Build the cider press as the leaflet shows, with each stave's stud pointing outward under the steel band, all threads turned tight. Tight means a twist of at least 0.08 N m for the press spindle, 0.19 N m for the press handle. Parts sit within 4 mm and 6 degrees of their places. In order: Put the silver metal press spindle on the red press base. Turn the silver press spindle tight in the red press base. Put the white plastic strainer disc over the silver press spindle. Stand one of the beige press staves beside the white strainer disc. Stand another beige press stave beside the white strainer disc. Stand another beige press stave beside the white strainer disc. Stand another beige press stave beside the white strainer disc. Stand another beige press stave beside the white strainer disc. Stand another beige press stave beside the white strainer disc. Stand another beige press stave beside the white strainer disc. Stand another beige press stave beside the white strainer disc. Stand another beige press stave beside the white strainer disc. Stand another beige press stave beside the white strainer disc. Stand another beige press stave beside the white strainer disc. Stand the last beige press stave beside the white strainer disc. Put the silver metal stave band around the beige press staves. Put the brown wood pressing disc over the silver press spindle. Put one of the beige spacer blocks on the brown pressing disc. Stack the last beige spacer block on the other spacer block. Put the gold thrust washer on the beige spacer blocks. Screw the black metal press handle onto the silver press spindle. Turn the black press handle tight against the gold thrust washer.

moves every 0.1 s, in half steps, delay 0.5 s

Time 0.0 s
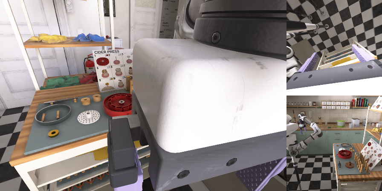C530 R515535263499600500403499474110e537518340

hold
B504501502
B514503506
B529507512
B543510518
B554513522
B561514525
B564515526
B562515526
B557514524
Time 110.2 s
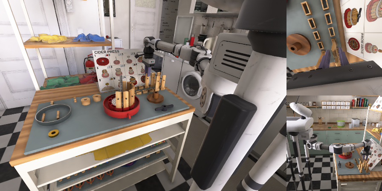C530 R513590485500600501456499590027e574540419

hold
R500474500
R498444499
R491412495500502500500
R482396488500506500500
R463394476500512500500
R446406462500518500500
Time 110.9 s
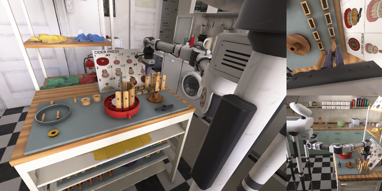C530 R513591485500600501456499590010e574540419

R427428450500524500500
R416448441500528500500
R408468435500530500500
R405478431500532500500
R408484426500532500500e454494498
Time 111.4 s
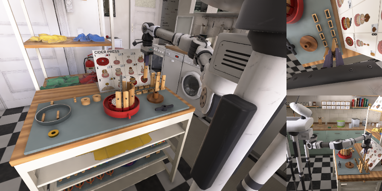C530 R510570483499600501459499591010e570530418

R413486420500534500500
R423488411500534500500
R435486402500536500500
R450484394499536502500
R463484390499536502500
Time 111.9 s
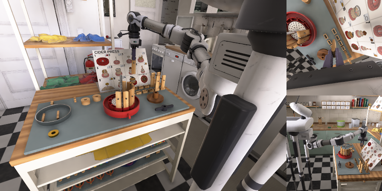C530 R486557466500600501485499599010e559522416

R478486384499534502500
R488488382498534499500
R495490382497534501500
R497498383497532501500
R498520388500530500500
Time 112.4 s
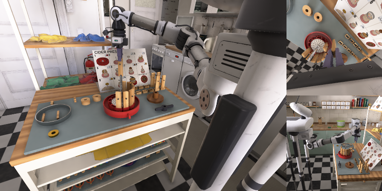C530 R469554442499600501516499599010e552519415

R498546397498528499500
R499576425498522499500
R500592453497514501500
R501588478
R500570491
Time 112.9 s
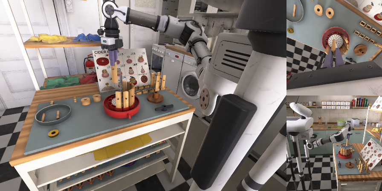C530 R466553412499600501543499590010e555514413

R499542497
R500520500
hold
hold
hold
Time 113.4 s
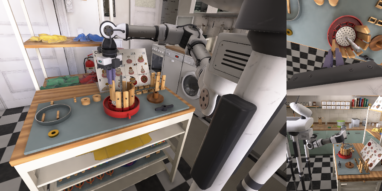C530 R466572398500600500555500583010e555517414

R500510500
R500522500
R501530498
R501530498
R500528500
R500526500500500500511
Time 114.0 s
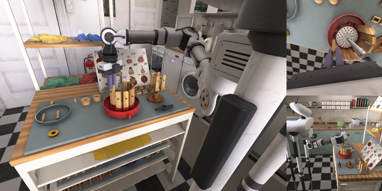C530 R466576398499600500555500583010e555519415

R500516500
hold
hold
R500502500
hold
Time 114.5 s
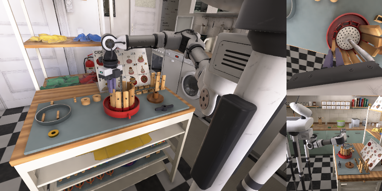C530 R466582398499600501555500583010e555522416

hold
hold
hold
hold
R500474500
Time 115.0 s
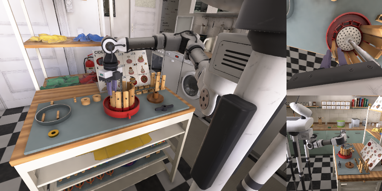C530 R466584398499600501555500583021e555523416

R500446500
R503414506500498500500
R509400514500496500500
R522396527500490500500
R537406545500484500500
R554432565500476500500
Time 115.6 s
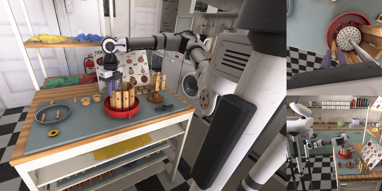C530 R466583398499600501555500583021e555522416

R565462578501470498503
R572496586501468498500
R574516587500468500500e563542509
R575530585498468499500
R573534584500466500500
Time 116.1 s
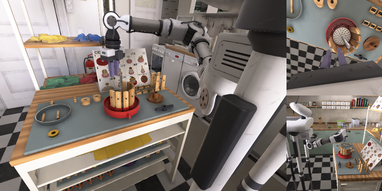C530 R470560403499600501549500587021e560513413

R571536583501466498500
R571536583501468498500
R570536585501468498500e550508488
R572538586502468501500e546502486
R573534584502466501500
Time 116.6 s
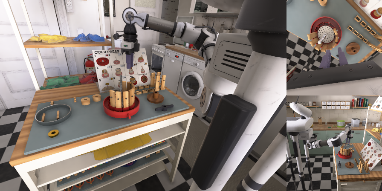C530 R488558424499600500524500597024e576520414

R571536583500466500503
R571536583501466498500
R571538583501468498500
R569536582503468499500
R565536578500470500500
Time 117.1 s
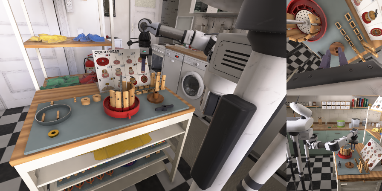C530 R506567445499600501496499600024e589526412

R550536559500476500500
R532538538500484500500
R515528519
R505514507
R500504500
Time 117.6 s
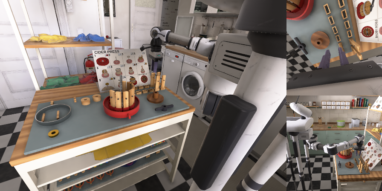C530 R524576466500600501467499595027e595533412

hold
hold
hold
R500518500
R500534500500498500500
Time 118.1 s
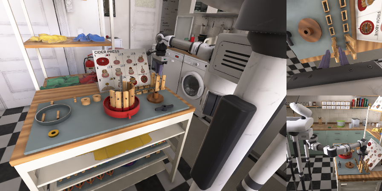C530 R532583475499600500456499590027e595537412

R500540500
R498530499500498500473
R501520498
R500512500
hold
hold
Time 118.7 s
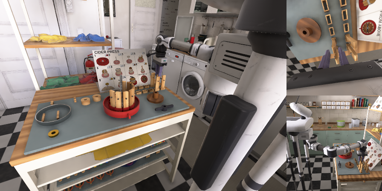C530 R532586475500600501456499590027e596539412

hold
hold
hold
R500474500
R498444499500502500500
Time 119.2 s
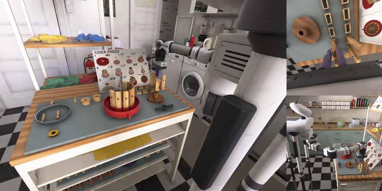C530 R532591475500600501455499589011e596541412

R488414493502508501500
R474400484500514500500
R453402473500522500500
R436416463500532500500
R419438452500540500500
R409454445500546500500
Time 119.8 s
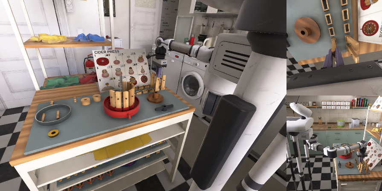C530 R532586475500600501455499590010e596538412

R404466442500548500500
R403470439500550500500
R407472437500552500500
R410472431499552502500
R414472427499552502500
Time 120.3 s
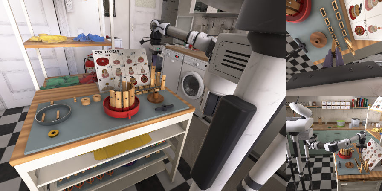C530 R519565468499600501477499597010e588526413

R418470420500550500500
R423470414500550500500
R429470412499552502500
R433474408499552502500
R437478405500550500500e456474490
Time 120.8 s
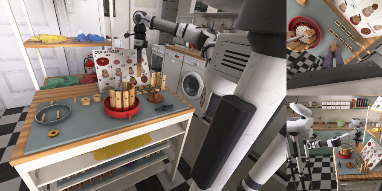C530 R495557452500600501520499598010e575519414

R439492402500550500500e451498499
R440510405499550502500e452508501
R448542415499544502500e457516504
R458570430500536500500e463538514
R474594452500524500500e477556522
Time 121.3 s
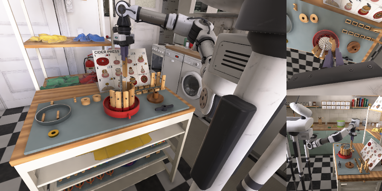C530 R476550431499600501561500580010e563510411

R483602473497514501500
R494590490
R498568495500502500500
R501540498
R500518500
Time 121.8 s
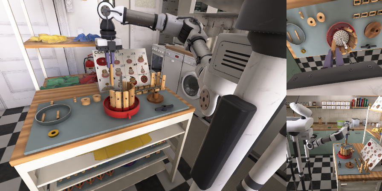C530 R463556408499600502586500550010e551512412

hold
hold
hold
R500510500
R500522500
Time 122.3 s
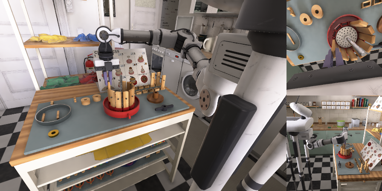C530 R460575405499600501590500544010e550522415

R500530500
R501528498
R501528498
R500524500499500502511
R500516500
R500508500
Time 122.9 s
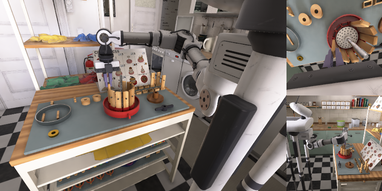C530 R460577405499600501590500545010e550523416

hold
hold
hold
hold
hold
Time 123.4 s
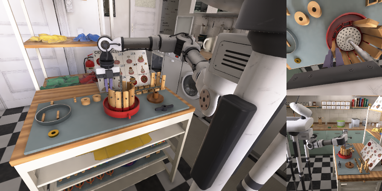C530 R460584405499600501590501544010e550526417

R502472501
R502444505500498500500
R508414520500492500500
R514406537500484500500
R526424562501474498500
R533454579501464498500
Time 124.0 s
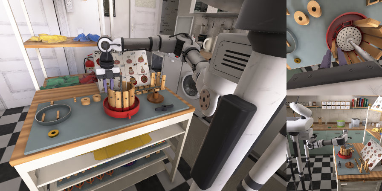C530 R460584405499600501590501545021e550526417

R538486590500460500500
R539506593500460500500
R541516592500460500500
R542518591501458498503
R543518589500458500500
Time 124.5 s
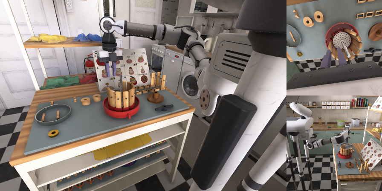C530 R463566412499600501584500554021e553519415

R544518587502458501500
R550518585502460501500
R553518583501460498500
R558518578501458498500
R560518575501458498500
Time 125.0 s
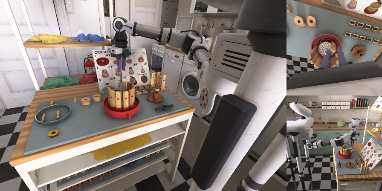C530 R475567437499600501557500582022e561524417

R563518572500458500500
R569516571500460500503
R571516567500460500500
R573516566502458501500
R574518565502458501500
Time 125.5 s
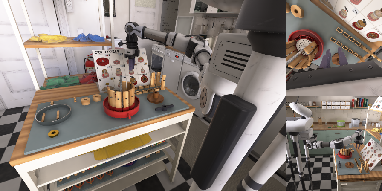C530 R488571458499600501525499597024e566529418

R576518565501458498500
R574518565501460498500
R574518562501460498500
R560526548500468500500
R541530533500478500500
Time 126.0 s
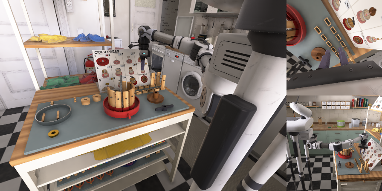C530 R504575474499600501493499600027e573532418

R520524518
R505514507503496499500
hold
R498502499500500500500
hold
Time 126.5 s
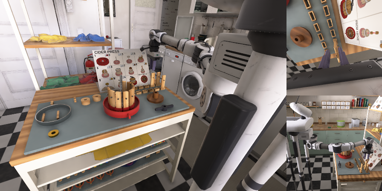C530 R523580489499600500458499591027e576536418

hold
hold
R500516500
R500532500500498500500
R500540500
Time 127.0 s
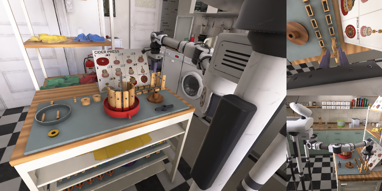C530 R524583491499600501456499590027e577537418

R500532500500500500473
R501520498500500500500
R500510500
R500504500
hold
hold
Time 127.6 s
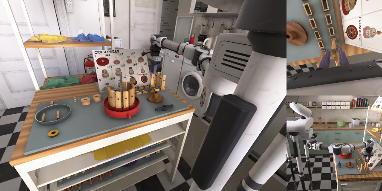C530 R524588491499600501455499589027e577540418

hold
hold
R500476500
R497446501500502500500
R490412497500506500500
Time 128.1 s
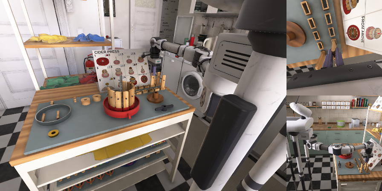C530 R524591491499600501455499589010e578541418

R478398490500512500500
R456400481500526500500
R434416471500538500500
R412446462500550500500
R401472456500558500500e446492503
R394494453500562500500e444500502
R393506450500562500500
